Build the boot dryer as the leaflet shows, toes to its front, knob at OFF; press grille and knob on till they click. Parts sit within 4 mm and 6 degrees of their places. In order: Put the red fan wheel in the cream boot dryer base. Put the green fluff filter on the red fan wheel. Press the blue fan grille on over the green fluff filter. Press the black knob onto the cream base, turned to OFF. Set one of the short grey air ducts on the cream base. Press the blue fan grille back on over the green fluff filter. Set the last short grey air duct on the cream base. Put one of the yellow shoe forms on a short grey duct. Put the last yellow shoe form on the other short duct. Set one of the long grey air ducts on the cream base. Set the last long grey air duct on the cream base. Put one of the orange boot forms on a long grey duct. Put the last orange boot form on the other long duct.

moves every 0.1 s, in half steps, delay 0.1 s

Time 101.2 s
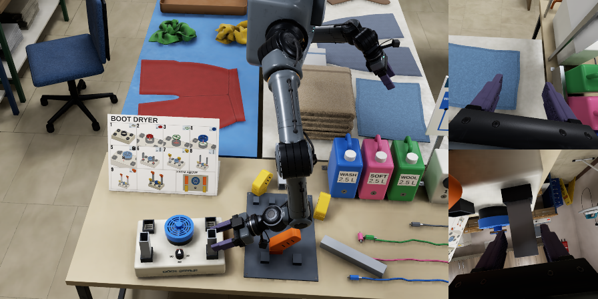C545 R493853500410543494507501400059e550753492 L666815663560579487478500402071e568798723

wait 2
R500474500
R503448499
R516442505500496493500
R536452515501490487500
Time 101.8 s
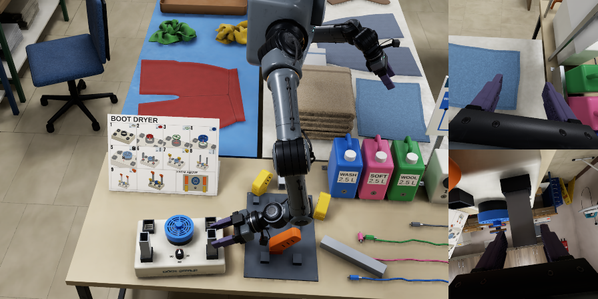C545 R494848500410543494508501400059e546748490 L666815663560579487478500402071e568798723

R550476521503484480500
R556498523504480474500
R558508524506480471500
R560514525506480471511
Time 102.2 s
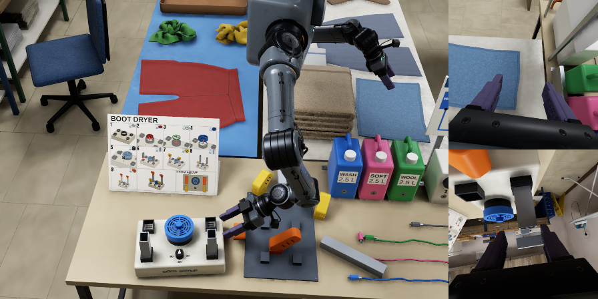C545 R504842505419556485519501402059e540739488 L666815663560579487478500402071e568798723

R560516525508478472500
R561516527509478470500
R559516526510480471500
R560516525512480472500
